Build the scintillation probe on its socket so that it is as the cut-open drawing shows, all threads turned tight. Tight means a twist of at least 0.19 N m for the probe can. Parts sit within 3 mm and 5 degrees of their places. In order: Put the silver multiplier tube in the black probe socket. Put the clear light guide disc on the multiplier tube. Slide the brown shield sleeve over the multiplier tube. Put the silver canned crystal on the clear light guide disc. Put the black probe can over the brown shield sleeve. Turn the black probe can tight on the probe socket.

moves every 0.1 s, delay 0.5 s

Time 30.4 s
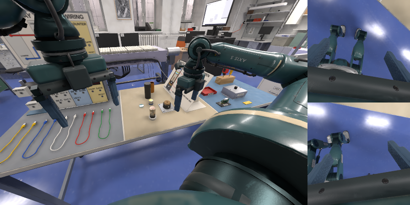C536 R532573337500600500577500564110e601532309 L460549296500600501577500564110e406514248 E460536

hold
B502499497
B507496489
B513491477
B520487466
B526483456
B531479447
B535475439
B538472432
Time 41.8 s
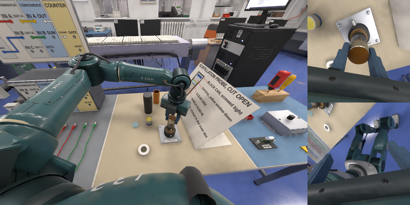C541 R585563263449585515576552461110e623532182 L520601324499600500586501449037e445539326 E518541

L500500500
hold
hold
hold
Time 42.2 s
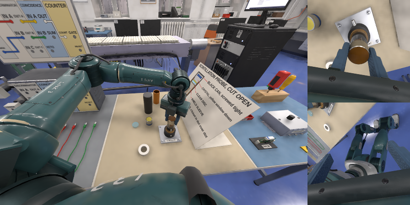C541 R585563263450585515576552461110e624532182 L520602324499600500586501449037e445540326 E518541

L501500501500500500523
hold
L500500500
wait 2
L500498500
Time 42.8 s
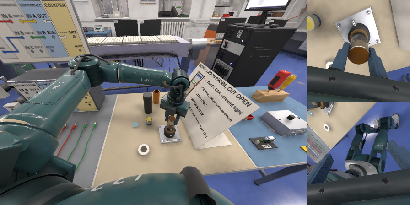C541 R585563263450585515576552461110e623532182 L519602324499600500586501449037e445540326 E518541

L500494500
L499483500
L496472501
L489465503
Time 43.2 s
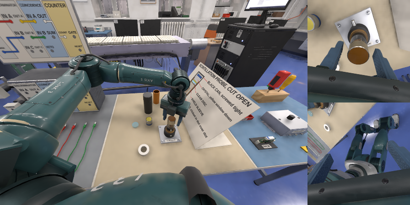C541 R585563263449585515576552461110e623532182 L519602324499600500586501449060e445540326 E518541

L480465506499501500500
L469475509
L460490512500501500500
L454507513
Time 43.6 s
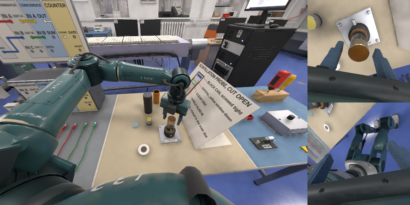C541 R585563263449585515576552461110e623532182 L519599324499600500586501449060e444538326 E518541

L451521513
L452531513499501500500e456513487
L455536513
L459540511500501501500
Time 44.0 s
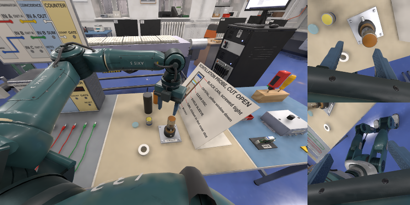C541 R585563263449585515576552461110e623532182 L511585327499600500586500449060e436532325 E518541

L463543510
L470540508500501500500
L478534506
L487525503
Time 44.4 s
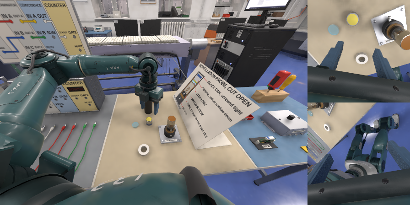C541 R585563263449585515576552461110e623532182 L491593333500600500585500448060e416537321 E518541

L494516501
L497508501
hold
hold
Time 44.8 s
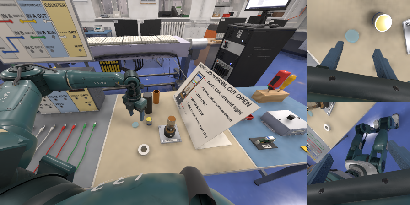C541 R585563263449585515576552461110e623532182 L475610337500600499584500446060e404544315 E518541

hold
L502505500
L502511500
L502517500
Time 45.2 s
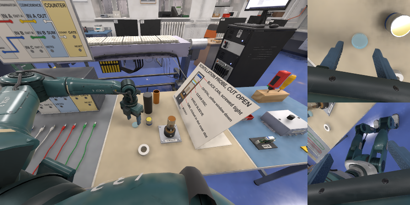C541 R585563263449585515576552461110e623532182 L471618338500600499584500446060e402547313 E518541

L502520500501501500468
L502517500
L501510500
L500504500
hold
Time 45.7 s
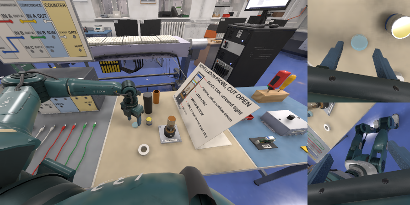C541 R585563263449585515576552461110e623532182 L471620338500600500584500446060e402548314 E518541

hold
hold
hold
hold
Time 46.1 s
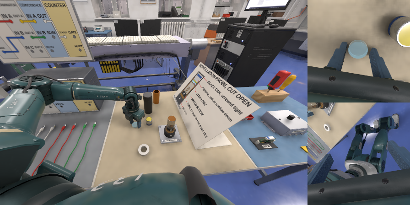C541 R585563263449585515576552461110e623532182 L472627338500600500584500446041e404551314 E518541

L501495499
L503487499499501500500
L509475498500503500500
L517466496500505500500e508485506
L526459493500507500500e518481511
L534456491500509500500
L541457489500509500500
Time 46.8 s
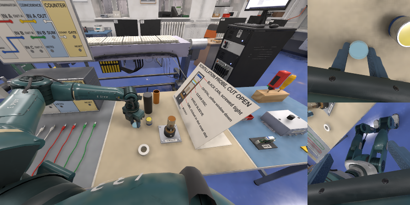C541 R585563263449585515576552461110e623532182 L472627338500600500584500446036e404551314 E518541

L546460487499509500500
L550465486499509500500
L551470485500509500500
L549479486500509500500
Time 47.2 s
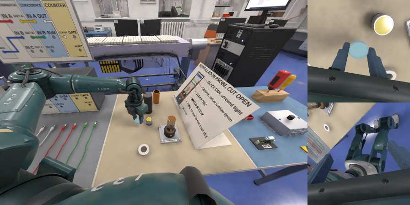C541 R585563263449585515576552461110e623532182 L479613336500600500580500440036e407545317 E518541

L544489488500508499500e543492505
L533498491500506499500e532494502
L522504493500504499500e522500501
L512507497
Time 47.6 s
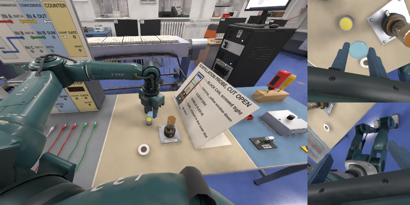C541 R585563263450585515576552461110e623532182 L498596331500600500571500429036e423538323 E518541

L504506499500501500500
L500504500
hold
hold
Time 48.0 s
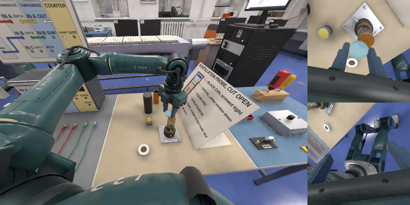C541 R585563263450585515576552461110e623532182 L516590325499600500562500422036e441534326 E518541

hold
hold
L500501500
L500503500501500499500
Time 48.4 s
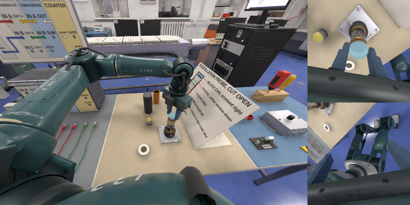C541 R585563263449585515576552461110e623532182 L520592324500600500560500420036e445536326 E518541

L499504500
L499504501
L500504500
L500505500
L500505500
L500504500
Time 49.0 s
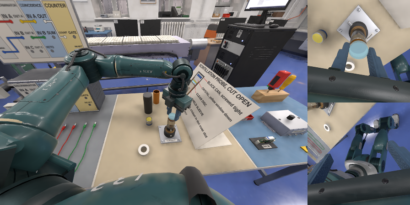C541 R585563263449585515576552461110e623532182 L520593324500600501560500420036e444536326 E518541

L500503500
L500500500
hold
hold
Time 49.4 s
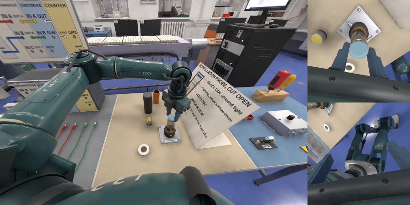C541 R585563263449585515576552461110e623532182 L519595324500600501560500420036e444537326 E518541

hold
hold
hold
L500500500500500500524
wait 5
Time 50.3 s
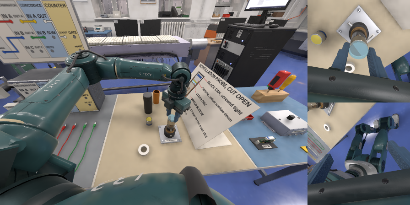C541 R585563263449585515576552461110e623532182 L519596324500600501560500420036e444537326 E518541

hold
L500496500500499499500
L500490501
L498482506501496500500
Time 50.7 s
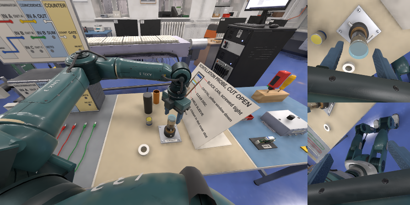C541 R585563263449585515576552461110e623532182 L519596324500600501560500420060e444537326 E518541

L496475513501491501500
L494471524501486500500
L491471535502482500500
L488479545502480500500
L487489552502478500506
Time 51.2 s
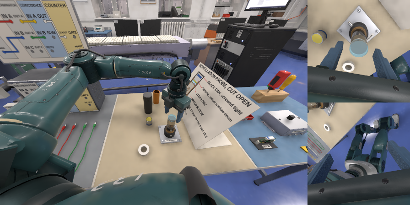C541 R585563263449585515576552461110e623532182 L519593325501600501561500421060e443537326 E518541

L486498556503477500500
L485504557503477499500
L485510557503478499500
L486514557503478499500
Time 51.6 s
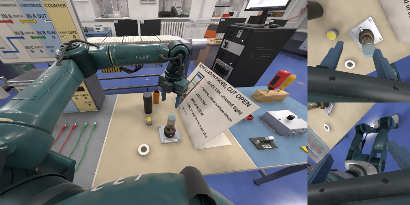C541 R585563263449585515576552461110e623532182 L516581337501600503578502437060e442531325 E518541

L487519554503478499500
L487524551503478499500
L489525542504481499500
L492525532503485499500
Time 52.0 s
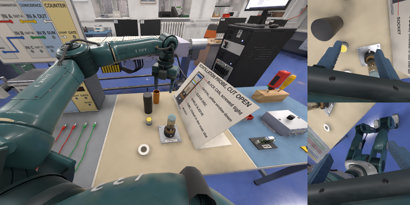C541 R585563263450585515576552461110e623532182 L510580361500600506594502467066e442531325 E518541

L496520521502490499500
L499514512502495500500
L500508505
hold
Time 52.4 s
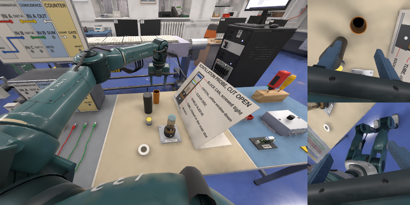C541 R585563263450585515576552461110e623532182 L505588384499600509600501500066e451536326 E518541

hold
hold
L501505499
L502511498500499500500
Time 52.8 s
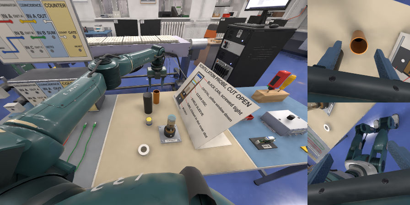C541 R585563263450585515576552461110e623532182 L503596392499599512599500512066e459541325 E518541

L502520497
L502525497
L501526498
L501523499500500500469
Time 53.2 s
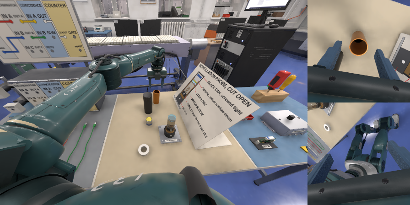C541 R585563263449585515576552461110e623532182 L503596392499599512599500512066e459542325 E518541

L501516500
L500509500
hold
hold
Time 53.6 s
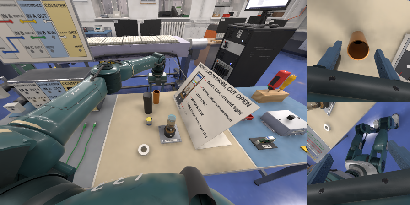C541 R585563263449585515576552461110e623532182 L504605391499599512599500513066e459545325 E518541

hold
hold
hold
L501495498500502500500
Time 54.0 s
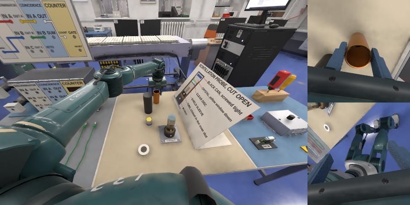C541 R585563263449585515576552461110e623532182 L504611391499599512599500513044e460549325 E518541

L503489495500503500500
L507478489500506500500
L512470483499510500500
L518464474499515500500
L522461467499518499500
L525462461499520499500
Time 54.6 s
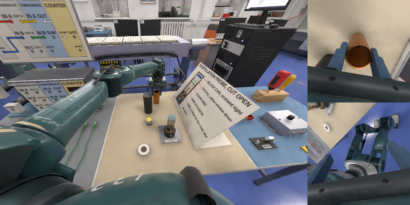C541 R585563263449585515576552461110e623532182 L504611391499599512599500512044e459549325 E518541

L526465459499520500500e496478498
L526467457499520500500
L525469455499520500500
L523471452500520499500
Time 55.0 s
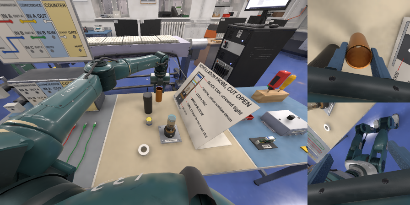C541 R585563263449585515576552461110e623532182 L509599383500599512600500497044e453542326 E518541

L519474450500520499500
L511478449500520500500
L502483449500520500500
L493491453500519499500
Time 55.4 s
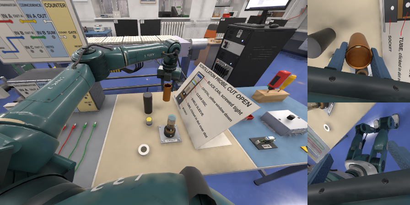C541 R585563263449585515576552461110e623532182 L519584365504599510595500468044e450533325 E518541

L486499460500517499500
L484505472500512500500
L487508482499508500500
L492508491499505500500
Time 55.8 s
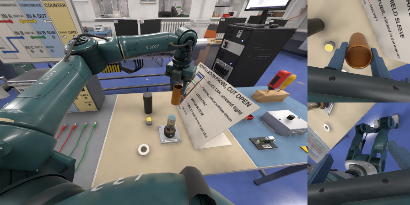C541 R585563263449585515576552461110e623532182 L527573344507599510581500441044e449527324 E518541

L497506497
hold
hold
hold
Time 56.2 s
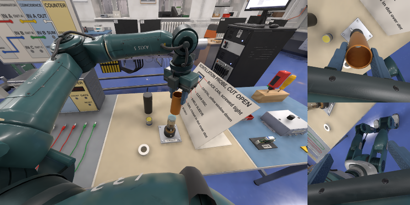C541 R585563263449585515576552461110e623532182 L522572327510599509564500423044e442527324 E518541

hold
L500500500
L499501500
L499502500
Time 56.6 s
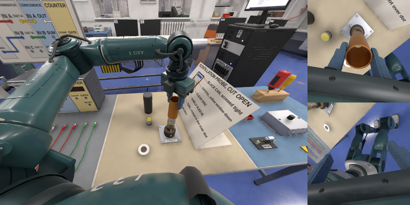C541 R585563263449585515576552461110e623532182 L520575324510599507560500420044e439528324 E518541

L499503500
L499504500
L500505500
L500505500
L500505500
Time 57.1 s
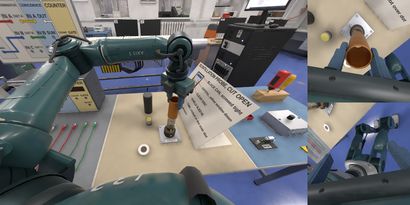C541 R585563263449585515576552461110e623532182 L520575324510599507560500420044e439528325 E518541

L500504500e499499500
L500504500e499499500
L500503500e499500500
L500503500
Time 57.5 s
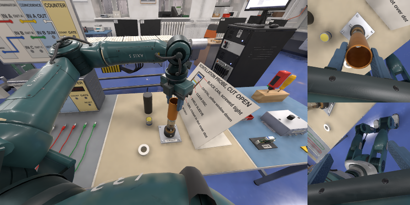C541 R585563263449585515576552461110e623532182 L519577324510599507561500420044e439530325 E518541

L500502500
hold
hold
hold
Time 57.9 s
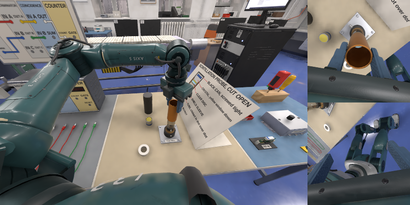C541 R585563263449585515576552461110e623532182 L519580324510599507560500420044e439530325 E518541

L500503500
L500508500
L500516500
L500522500
L500525500
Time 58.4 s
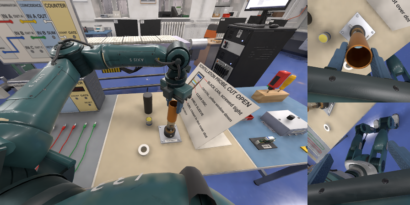C541 R585563263449585515576552461110e623532182 L519581324510599507560500420044e439530325 E518541

L500525499
L500522499
L500517500
L500511500
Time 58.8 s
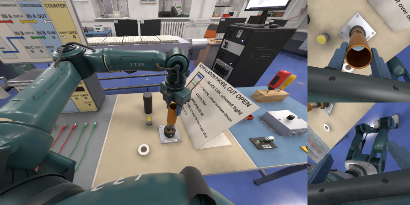C541 R585563263449585515576552461110e623532182 L520586324510599507560500420044e439532325 E518541

L500506500501500500522
hold
L500500500500500500500
L500500500
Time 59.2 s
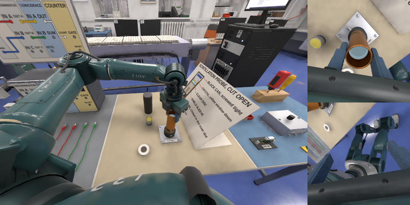C541 R585563263449585515576552461110e623532182 L520596324510599507560499420044e439538326 E518541

hold
hold
hold
L500495500
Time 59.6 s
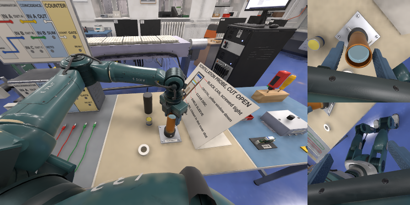C541 R585563263449585515576552461110e623532182 L520598324510599508560500420062e439540326 E518541

L500489500
L500480500499498500500
L499471501499496500500
L495463503499492500500
L491460505498488501500
L484468510497484501500e490483496
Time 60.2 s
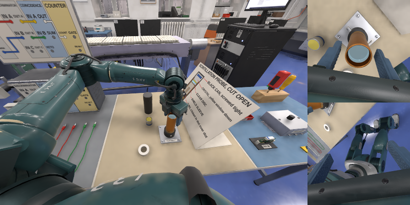C541 R585563263449585515576552461110e623532182 L520598324510599508561500420066e439539326 E518541

L478482514497481501494e484489496
L472502518497479502500e478501497
L469520520497479502500e476509497
L470534519497479502500
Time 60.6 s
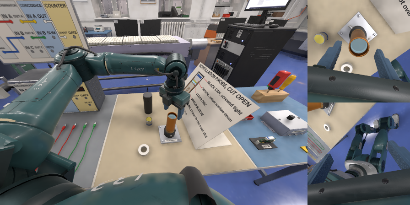C541 R585563263449585515576552461110e623532182 L519586325510599507566499425066e438534325 E518541

L472542518497479502500
L475547516497479502500
L478547513498480502500
L483542510499484502500
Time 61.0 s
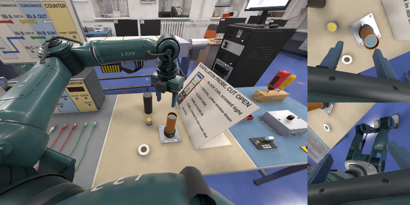C541 R585563263449585515576552461110e623532182 L510578331506600505584498445060e431530324 E518541

L488534507499488501500
L493523504500492501500
L497513502500495501500
L499506501
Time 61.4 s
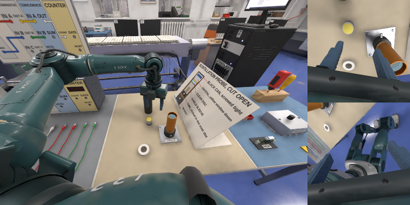C541 R585563263449585515576552461110e623532182 L498595339503600501597498475060e423537323 E518541

hold
hold
hold
L500503500
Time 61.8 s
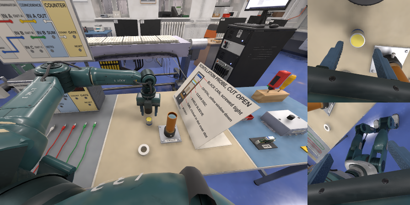C541 R585563263449585515576552461110e623532182 L492610342500600500600500494060e420544322 E518541

L500508500
L500516499
L500521499
L500521499e501507500
L499518500500501500468e501505500
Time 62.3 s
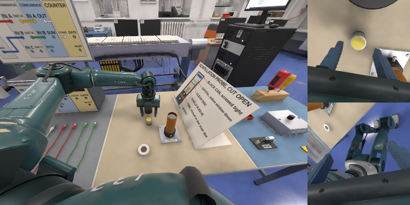C541 R585563263449585515576552461110e623532182 L492611342500600500600500496060e420545322 E518541

L500512500e501504500
L500507500e500501500
hold
hold
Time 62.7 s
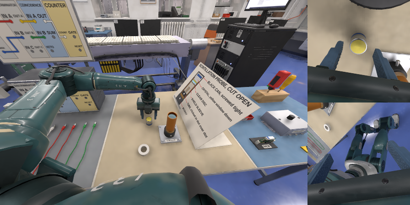C541 R585563263449585515576552461110e623532182 L492617342500600500600500496060e421548323 E518541

hold
hold
hold
L501494500500499499500
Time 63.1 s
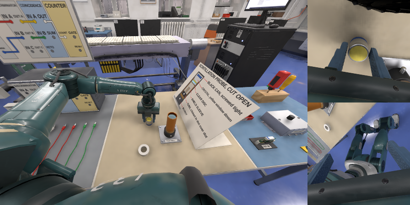C541 R585563263450585515576552461110e623532182 L492623342500600500600500495039e421550323 E518541

L502487499499499497500
L505475497496499493500
R499499500500500500460 L508464494492498488500
R496497504503499502460 L514452490487497482500
R491493510506498504460 L519445486484497477500
R484486517510497508460 L524442483482496474500
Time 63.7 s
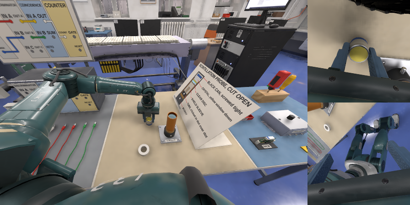C541 R585563263449585515576552461110e623532182 L492622342501600500600499495037e421549323 E518541

R478478523515496511500 L528442481480496473500
R473470528519495513500 L530442479480496473500
R470464531522495514500 L531442478480496473500e495507497
R470461532524495515500 L532443477479497473500e499507499
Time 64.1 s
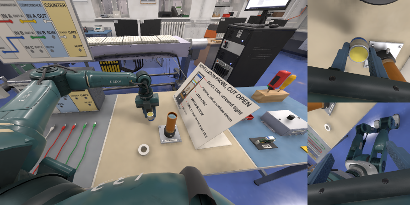C541 R584563264448584516576553462100e624533182 L495608339518598488598482499037e415546320 E518541

R470461532525496515500 L532443477479498473500
R470464533525498514500 L532443476478498474500
R470470533525499513500 L533444476478498474500
R473479529521500511500 L533449476479499475500
